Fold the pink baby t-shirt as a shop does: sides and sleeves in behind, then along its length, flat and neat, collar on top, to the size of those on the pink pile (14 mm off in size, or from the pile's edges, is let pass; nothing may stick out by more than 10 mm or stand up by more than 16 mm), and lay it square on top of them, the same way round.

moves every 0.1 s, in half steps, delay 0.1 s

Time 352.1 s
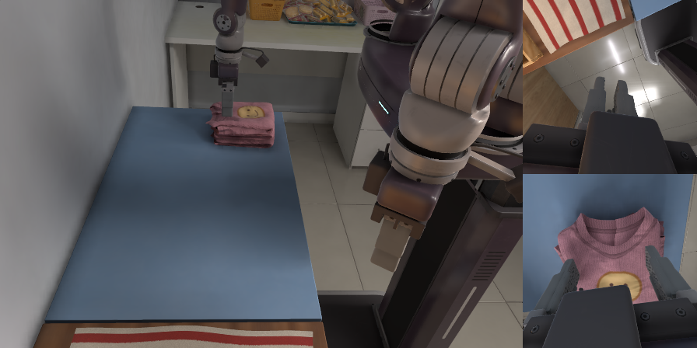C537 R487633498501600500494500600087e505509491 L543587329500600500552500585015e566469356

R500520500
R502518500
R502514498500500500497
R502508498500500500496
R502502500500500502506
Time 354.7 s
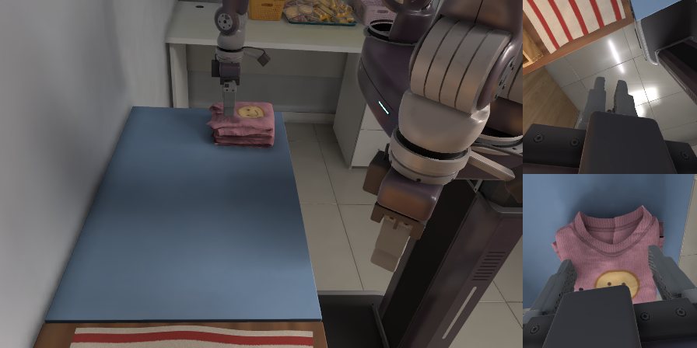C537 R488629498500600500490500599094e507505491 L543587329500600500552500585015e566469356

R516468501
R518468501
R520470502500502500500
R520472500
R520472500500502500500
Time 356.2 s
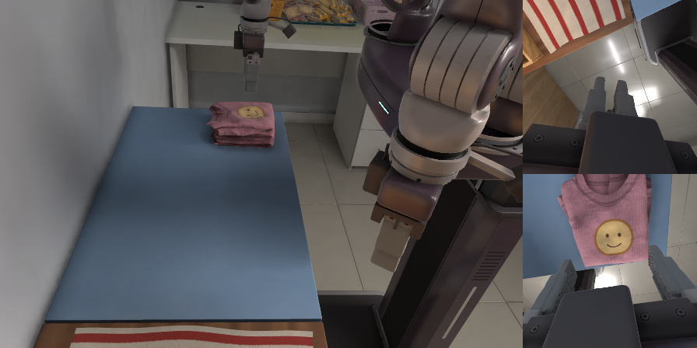C537 R502611498500600500494500600094e520487490 L543587329500600500552500585015e566469356

R510494499
hold
hold
hold
R498500498
R496500494502500500500
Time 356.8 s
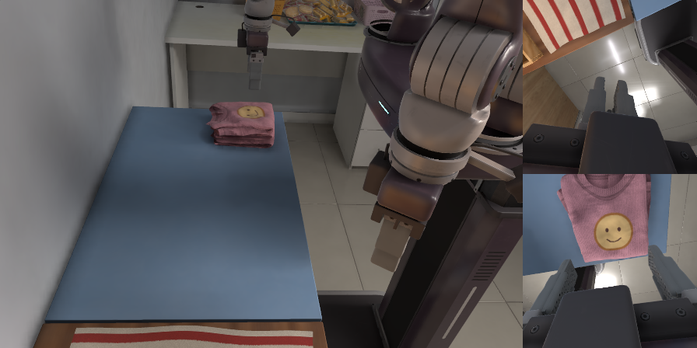C537 R503611498500600500494500600094e520486490 L543587329500600500552500585015e566469356

R495502492
R495502492504500498500
R495502492
R493504489504500500500
R493504489504500500500
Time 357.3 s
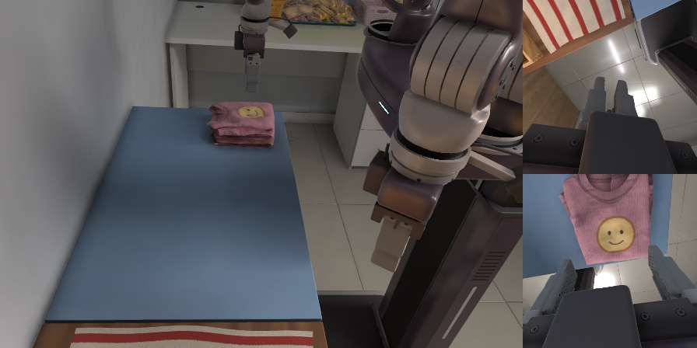C537 R501611496501600503494497600094e518487487 L543587329500600500552500585015e566469356

R493504489506500500500
R493504489506500498500
R493506489506500498500
R493506487504500498500
R493506489506500500500
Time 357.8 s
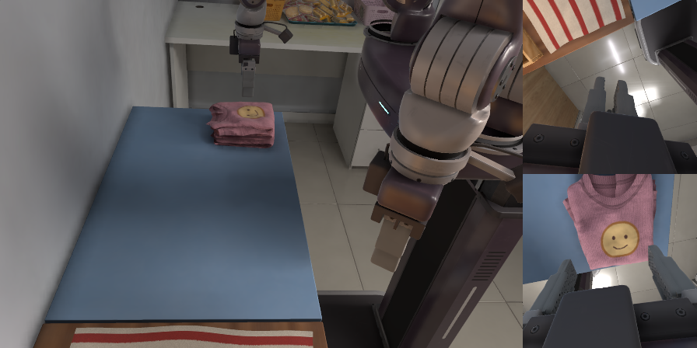C537 R499613493502600508494492599094e515489483 L543587329500600500552500585015e566469356

R493506489506500498500
R493508489506500498500
R491508489506500498500
R493510489506500498500
R491508489506500498500
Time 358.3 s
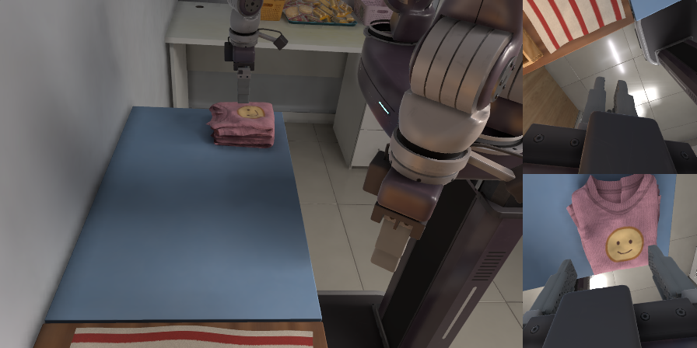C537 R496615490503599514494486599094e512492478 L543587329500600500552500585015e566469356

R493510489506500498500
R493510491508498499500
R493510491508498499500
R493508491506500500500
R493510491506500500500
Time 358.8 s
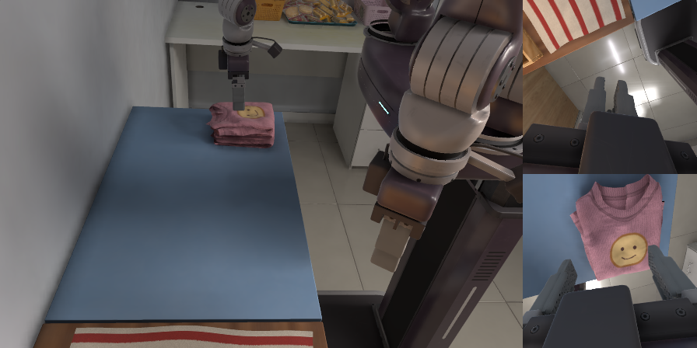C537 R494618488505598521493480598094e509495473 L543587329500600500552500585015e566469356

R492510493508500501500
R492512495508498501500
R492512493508498503500
R492512493508498503500
R492510495508498503500
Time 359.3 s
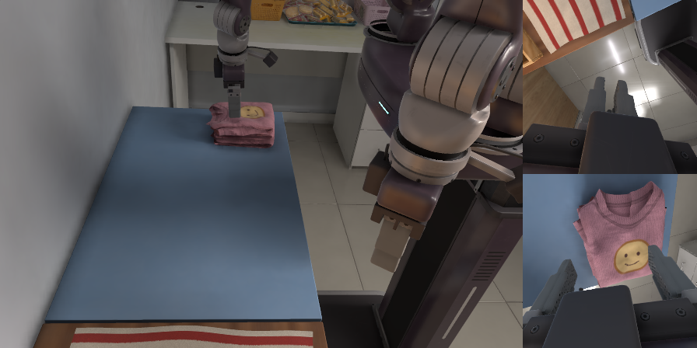C537 R491622486504596527492473596094e507500469 L543587329500600500552500585015e566469356

R492510495508498505500
R492512495506498504500
R492512495506498504500
R494512498508496503500
R494512498508496503500
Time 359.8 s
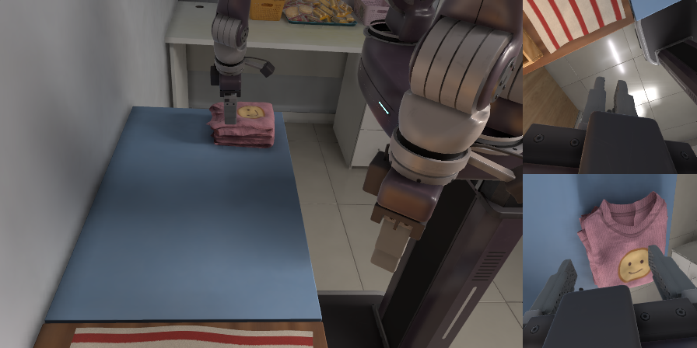C537 R489625485500594533492467594094e505504465 L543587329500600500552500585015e566469356

R496512498508498503500
R496512498506498504500
R496512498506498504500
R498512500506498502500
R500512502506498502500
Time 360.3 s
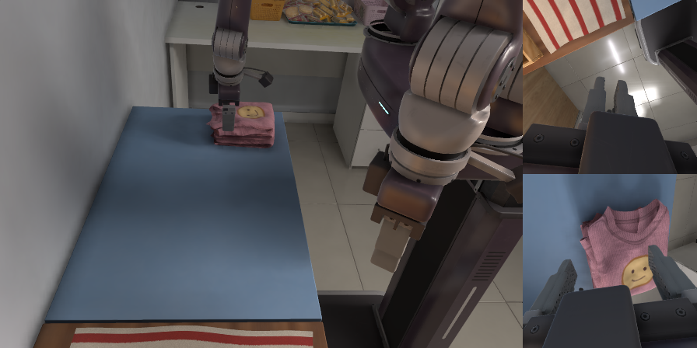C537 R487629484497592539490461591094e504508462 L543587329500600500552500585015e566469356

R500514502
R500514502504500502500
R500512504
R500510506
R499512508
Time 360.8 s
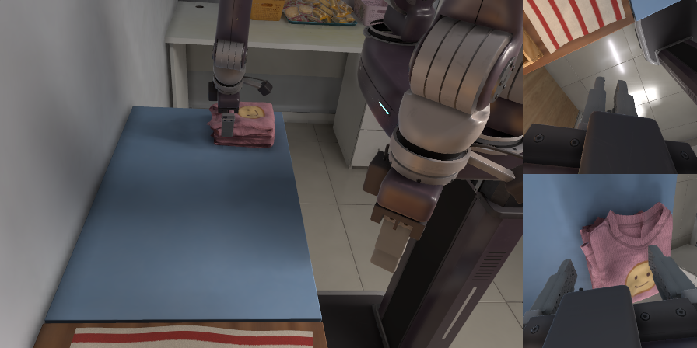C537 R486632485496590542490457590094e503513461 L543587329500600500552500585015e566469356

R501512508502500500500
R501510508
R499504508
R501500508
R501498508
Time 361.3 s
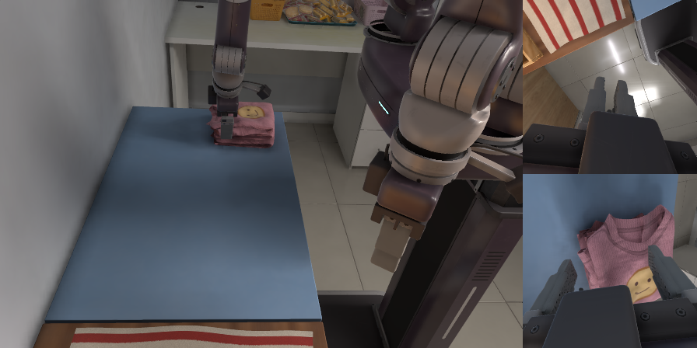C537 R486635487496590543490456589094e502515462 L543587329500600500552500585015e566469356

R501498510500502500500
R501498510
R503498508
R501498508
R501498508500502500500
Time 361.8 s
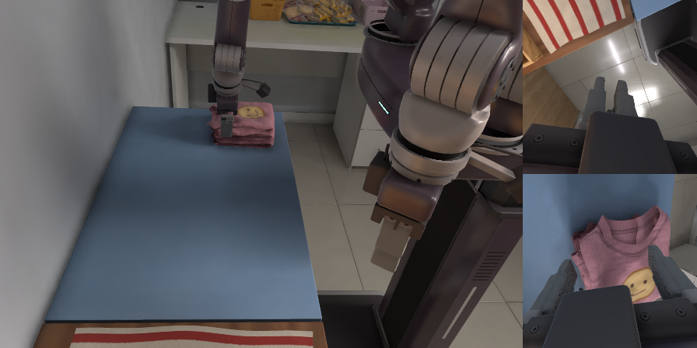C537 R486635489496590543491456590094e502515464 L543587329500600500552500585015e566469356

R501498508
R503498508500502500500
R503498508502502500500
R502498506
R502498506502502500500
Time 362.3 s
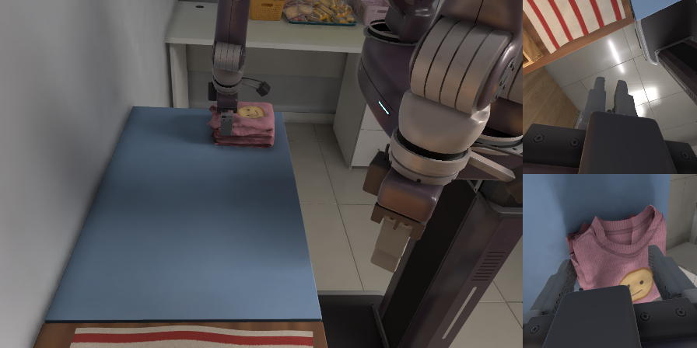C537 R486635491497590544493456589094e502515465 L543587329500600500552500585015e566469356

R502496506500504500500
R502496506
R504498506502502500500
hold
R502498502
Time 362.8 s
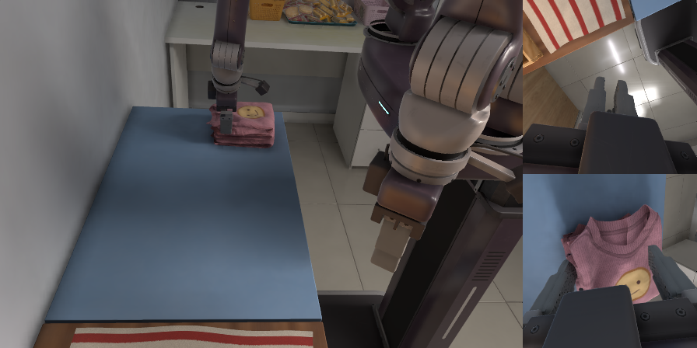C537 R486634492498589545494455589094e502515466 L543587329500600500552500585015e566469356

hold
hold
hold
R502500496498500502500
R503498492
R503498488498500500500
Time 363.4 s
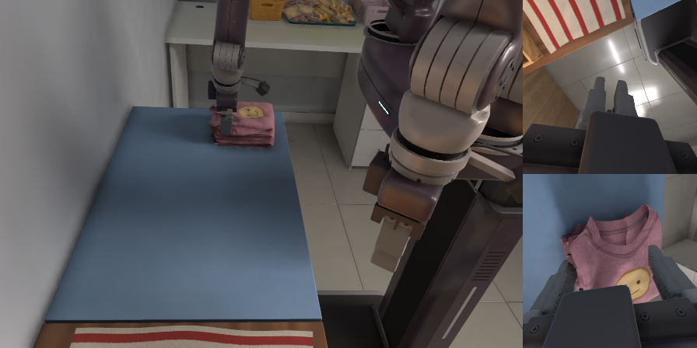C537 R486634492497590544495455589094e502515465 L543587329500600500552500585015e566469356

R503496486
R503496484498500500500
R501494482496500500500
R501490482
R503486484496500500500
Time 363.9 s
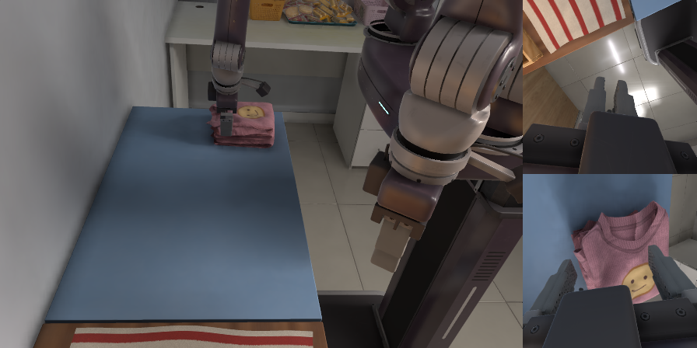C537 R487633487498590543495457590094e503513463 L543587329500600500552500585015e566469356

R503486490496500500500
R502488496494500500500
R502488498492502499500
R502486498490502497500
R504486500490500497500
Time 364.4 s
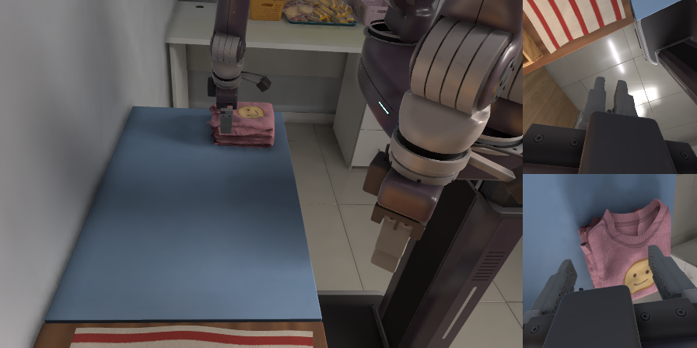C537 R487630486499593537495463593094e504509464 L543587329500600500552500585015e566469356

R504488500490500499500
R504488500490500499500
R506486500490500497500
R506488502492502497500
R506488502492502497500
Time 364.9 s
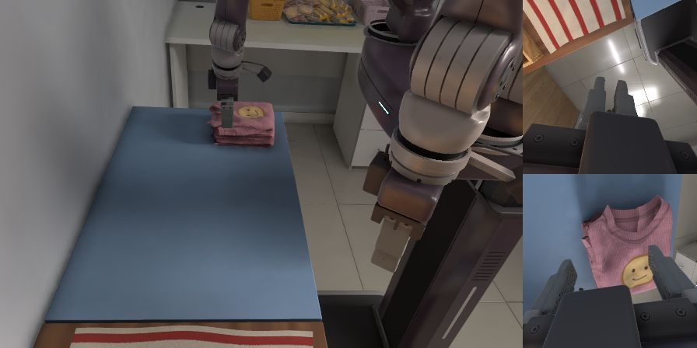C537 R488627486501596529495471595094e505505468 L543587329500600500552500585015e566469356

R506490502494500500500
R506490502494500500500
R506492502
R506492502496500498500
hold
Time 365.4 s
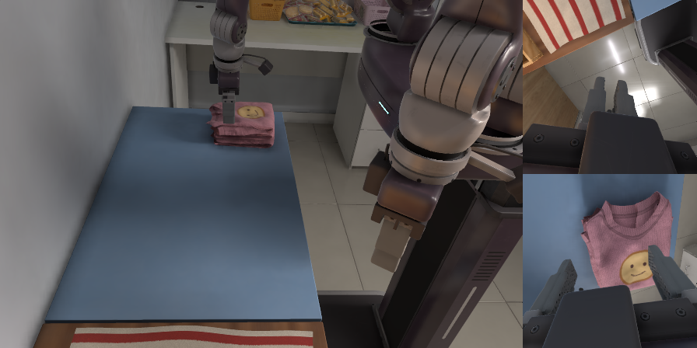C537 R489625486502597525494475597094e506502470 L543587329500600500552500585015e566469356

R504498500498500500500
hold
hold
R502496504498500500500
R501496508496500500500
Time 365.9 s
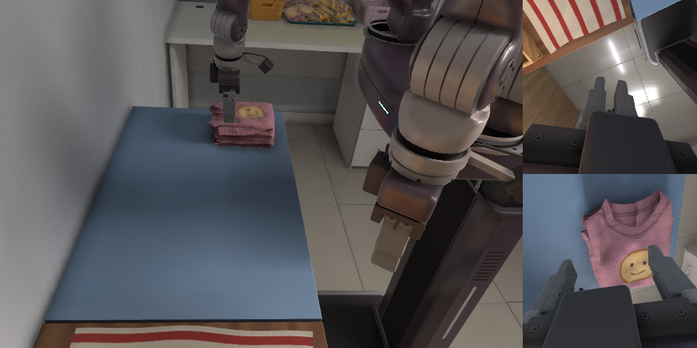C537 R489625486503597523494477597094e506502471 L543587329500600500552500585015e566469356

R501496510496502500500
R501496510496502500500
R501496510494500500500
R501496512492500499500
R501496514492500497500
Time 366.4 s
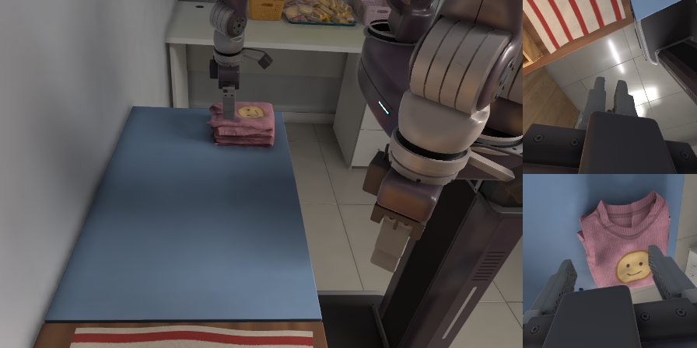C537 R489624489503598518495482598094e506501475 L543587329500600500552500585015e566469356

R501496514494502500500
R501496514494502500500
R503496514492502497500
R501496516492500497500
R501498516492500497500
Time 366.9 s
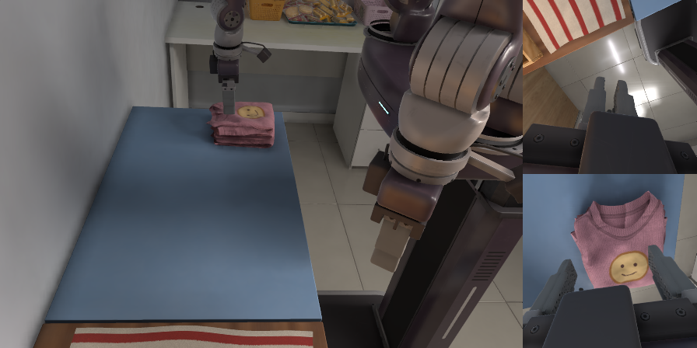C537 R489623492506599512496489599094e507500481 L543587329500600500552500585015e566469356

R501498516492500499500
R503498516490502499500
R501496516490502499500
R501496516490502497500
R501498516490500497500
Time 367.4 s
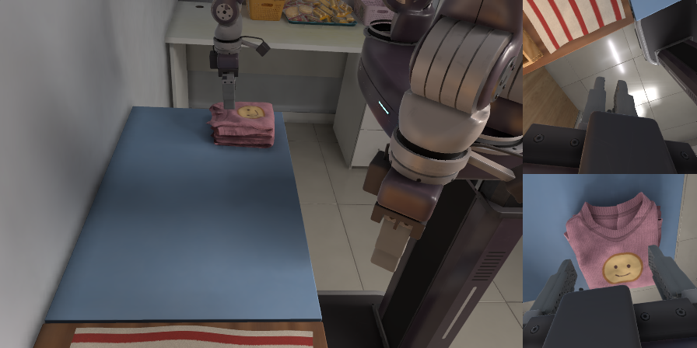C537 R489623496507600503497498600094e508501487 L543587329500600500552500585015e566469356

R501498516490500497500
R503498516490502499500
R503498516490502499500
R503500516490502499500
R501500514490502499500
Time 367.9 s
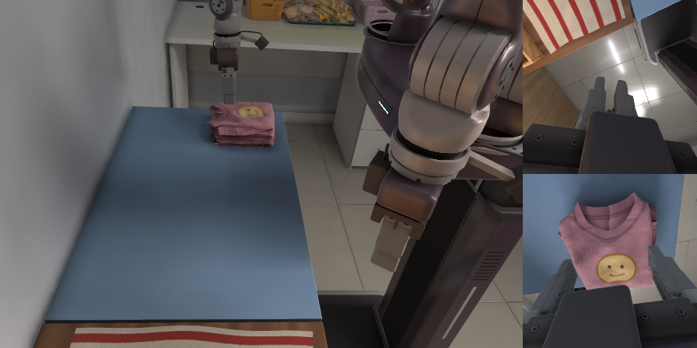C537 R489623500509599493498507600094e509502493 L543587329500600500552500585015e566469356

R501500514490502501500
R501500514490502503500
R501502514490502503500
R501502512488502503500
R499502512488504505500
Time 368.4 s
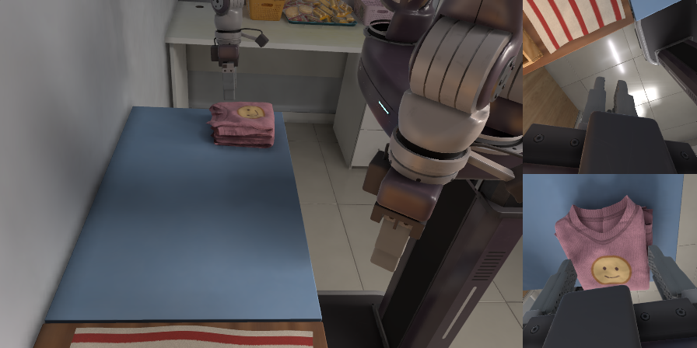C537 R488624504507598483500517599094e511505500 L543587329500600500552500585015e566469356

R501504512490504503500
R501506512490502503500
R501506510490502503500
R501506510492502503500
R501506510492502503500
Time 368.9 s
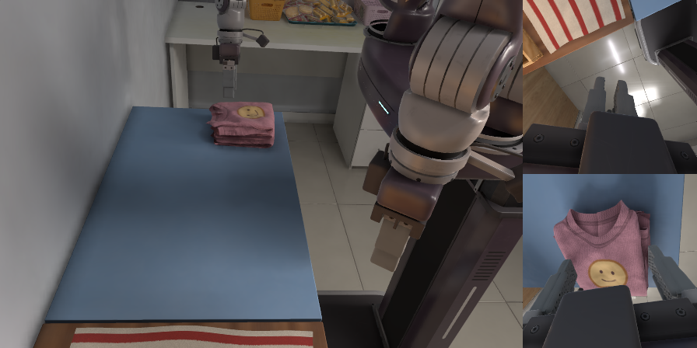C537 R488626507503596474501526596094e512508505 L543587329500600500552500585015e566469356

R501504508492502503500
R501504508492502501500
R501506508492502501500
R501506508492502503500
R502504506494502504500
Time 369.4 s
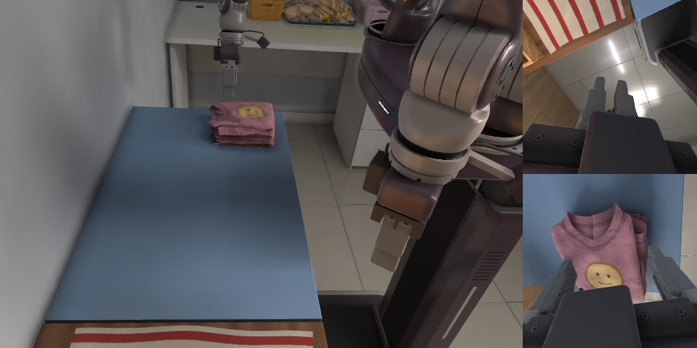C537 R488627509501594466502534594094e514512510 L543587329500600500552500585015e566469356

R502504504494502502500
R502502504494502502500
R502502504
hold
R502500500
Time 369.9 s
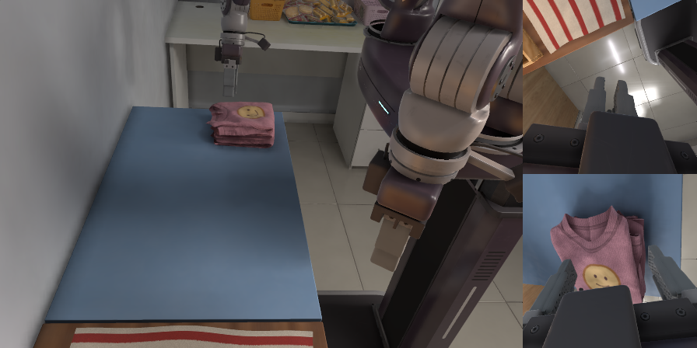C537 R488629510499593462503538593094e514514512 L543587329500600500552500585015e566469356

hold
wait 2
R502502500
R502506500
R502508498
R502510498502498500500
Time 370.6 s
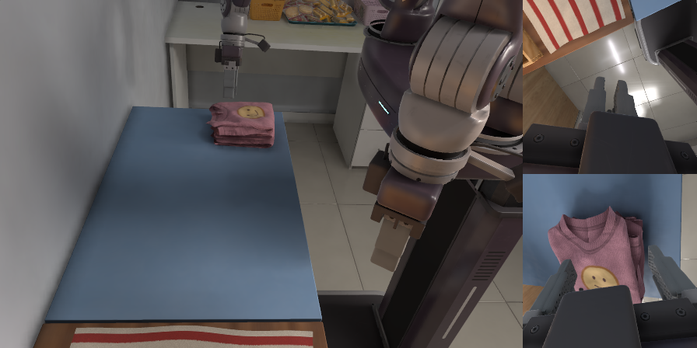C537 R488630510499593463503537593094e514515512 L543587329500600500552500585015e566469356

R502510498
R502510498
R502510498502500500500
R502510498
R502510496504498500500
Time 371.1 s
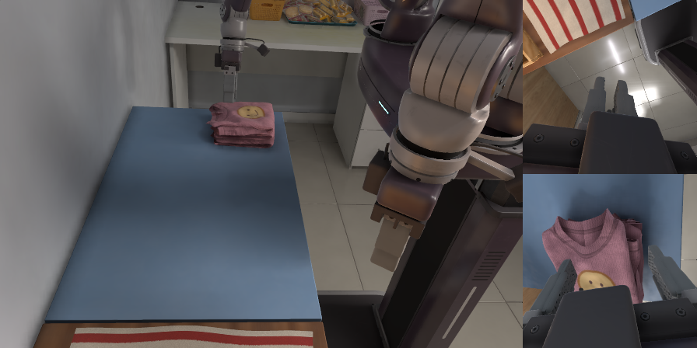C537 R488633510500593464502536593094e513517512 L543587329500600500552500585015e566469356

R504510496
R504510496
R502508496502498500500
R502506494
R503506492502498500500
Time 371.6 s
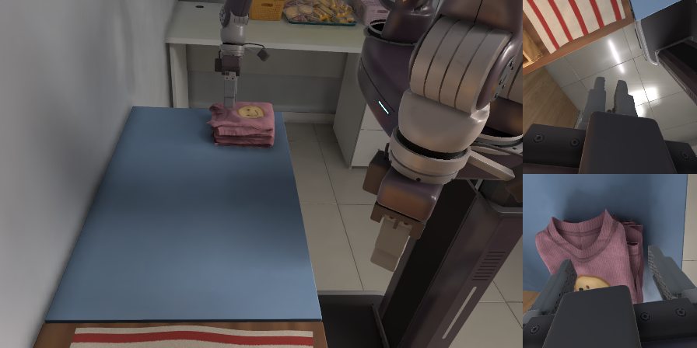C537 R488636509500594466501534594094e512519511 L543587329500600500552500585015e566469356

R503506492
R503504492502498500500
R503502492
R503498492
R503498492
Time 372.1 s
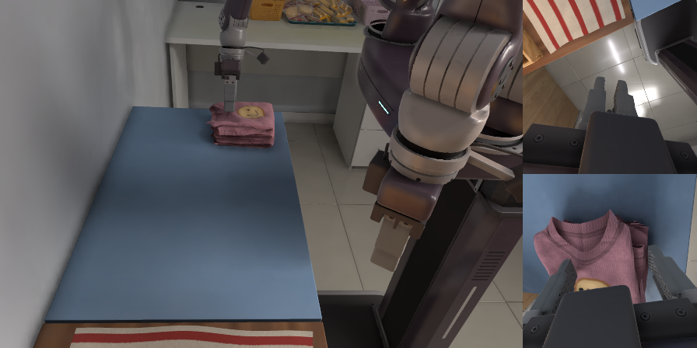C537 R488637507501594467500533594094e511520510 L543587329500600500552500585015e566469356

R505498492
R505498492500498500500
R503498492
R503498492
R503496492500498502500
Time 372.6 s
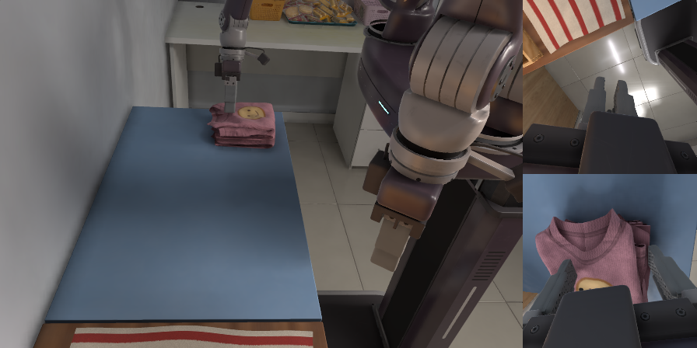C537 R489637506501594467499533594094e511519509 L543587329500600500552500585015e566469356

R503496492
R502496494498498500500
R504498494
R504498494498498500500
R505498492498496500500
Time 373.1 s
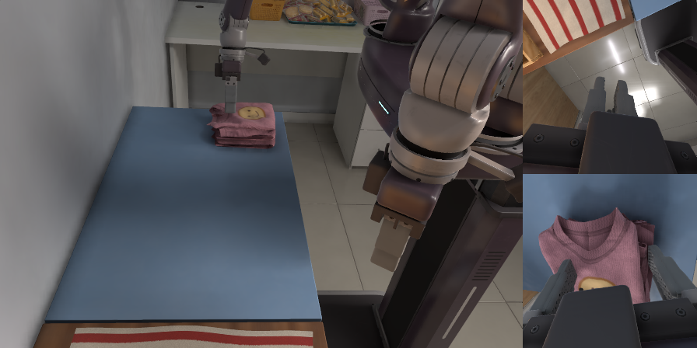C537 R489637504501594466497534594094e511518509 L543587329500600500552500585015e566469356

R503498492
R503498492
R502498494498498500500
hold
hold
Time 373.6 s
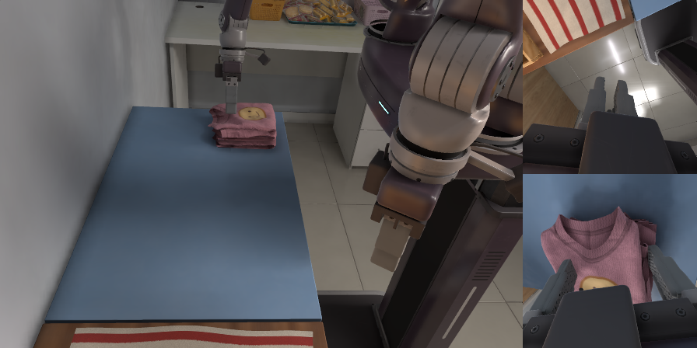C537 R489637503502594465495535594094e510518508 L543587329500600500552500585015e566469356

hold
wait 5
R502498504
R501496508
R501496510
R501494512
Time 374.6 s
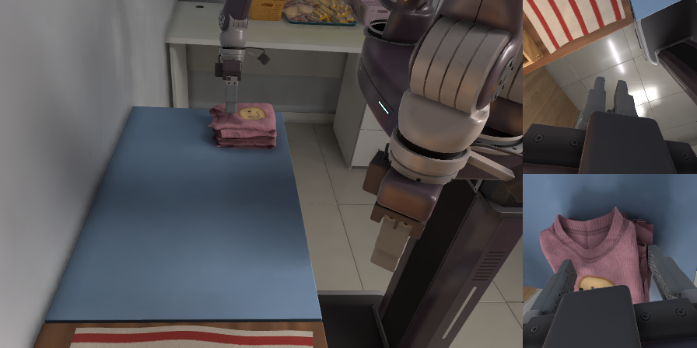C537 R489636504502594465495535594094e511519509 L543587329500600500552500585015e566469356

R501494514
R501492516
R501490516
R501488514
R501486510502502500500
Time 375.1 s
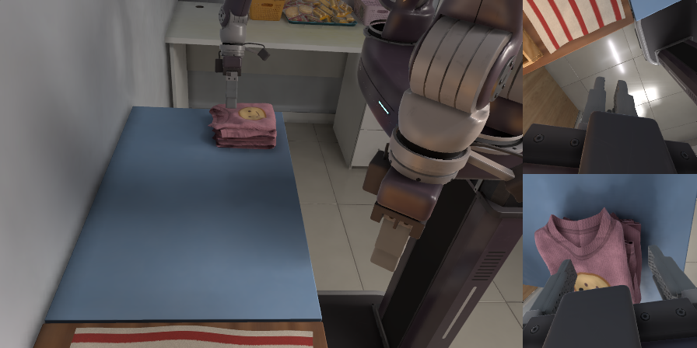C537 R489635508502594465495535594094e512518511 L543587329500600500552500585015e566469356

R499486508
R500484506500502500500
R500484504500504500500
R500484504
R500484502
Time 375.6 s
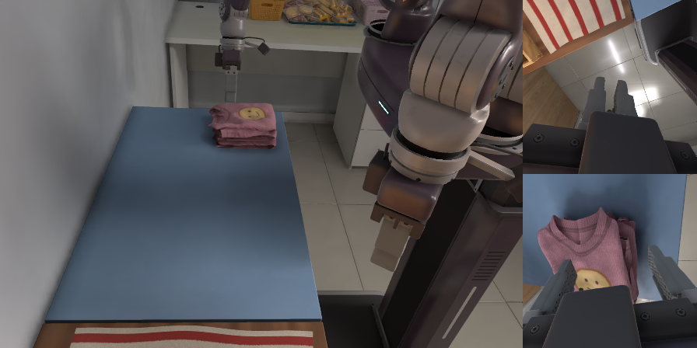C537 R488631510501594466497534594094e513515511 L543587329500600500552500585015e566469356

R500486502500502502500
R500486500500504502500
R500488500
R502490500
R502494500
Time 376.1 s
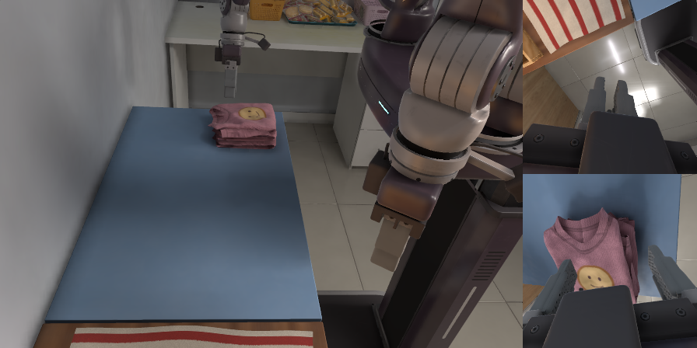C537 R488628510500594466499534594094e514513511 L543587329500600500552500585015e566469356

hold
hold
R502498498
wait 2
R502498498
R502496498
hold
R502498498
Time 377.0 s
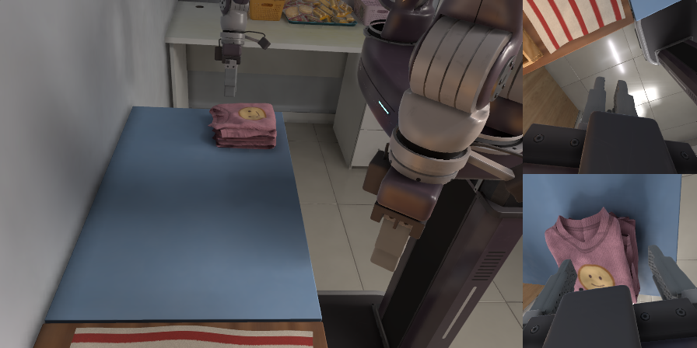C537 R488628510500594466499534594094e514512511 L543587329500600500552500585015e566469356

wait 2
R504492498502500500500 L502500498500500500513
R506488496504500498500 L502500498500500500526
R508482495506500498500
R510482495506498500500 L502498500500500500513
R512480495506498500500
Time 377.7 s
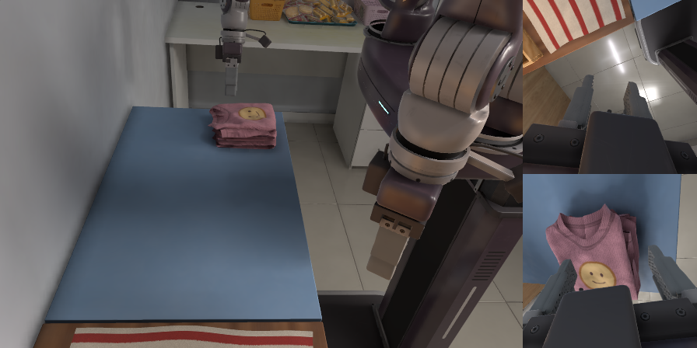C537 R489626510501595469499531595094e515509509 L543587329500600499552500585053e566469356

R512478495506498498500 L504498500500500500513
R513476493506498498500
R515476491508498499500 L502500498500500500513
R515476491508498499500
R515474489508498497500 L502500498500500502514
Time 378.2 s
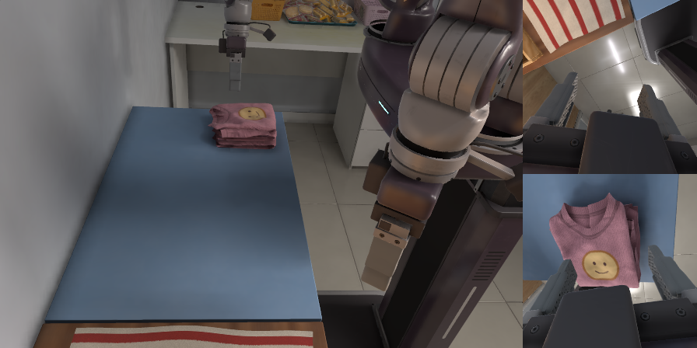C537 R492620508502597475497525597094e516501505 L543587329500600499552500585080e566469356

R517474489508498497500
R517474489508496499500
R517476489508498501500 L502498500
R517476487508498501500
R519476485508498501500
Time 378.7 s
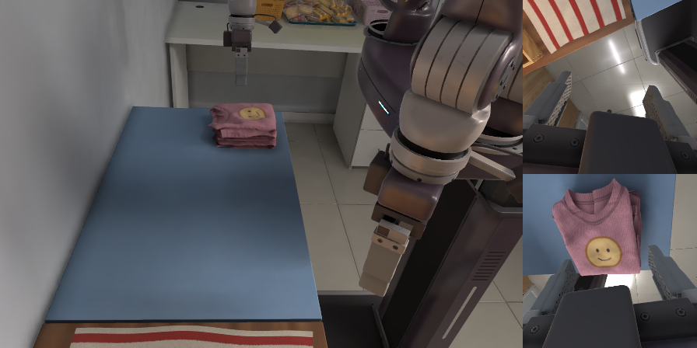C537 R496614505503598482496518598094e519493500 L543587329500600499552501585094e566469356

R519476483508500501500
R519476483508500501500
R519476483508500503500
R519478483508498503500
R517480483508498501500
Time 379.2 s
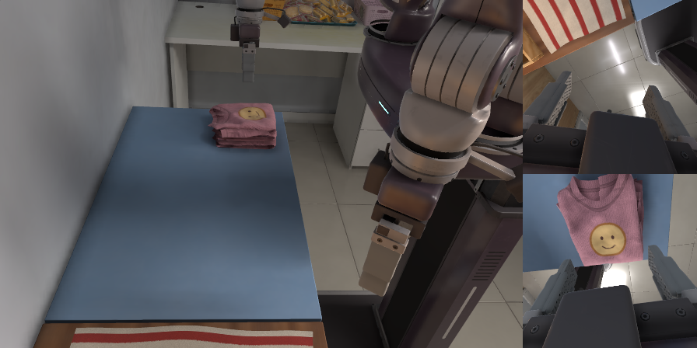C537 R500608501502599490495510599094e522486494 L543587329500600499552501585094e566469356

R517480483506500500500
R517482483506500502500
R517484483506500502500
R515484485506500500500
R515486485506500500500
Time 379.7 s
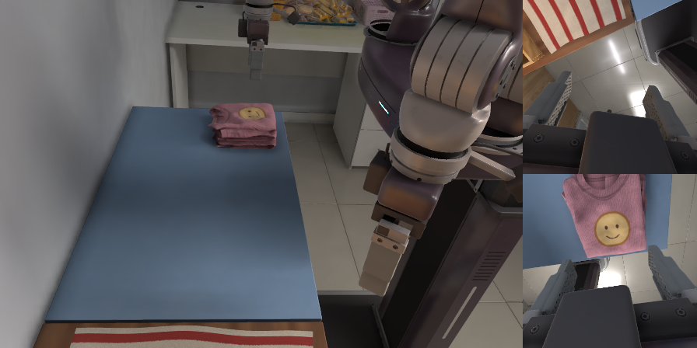C537 R504604497501600496494504600094e526481489 L543587329500600499552501585094e566469356

R513488487
R513490487504500500500
R511490489
hold
R504498498500500500500
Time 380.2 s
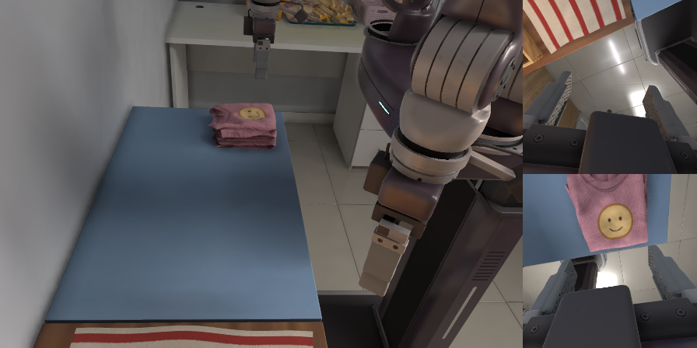C537 R507601494500600500494500600094e528478486 L543587329500600499552501585094e566469356

hold
R502498500
R500498500
R496502502
R490504501
R486508503
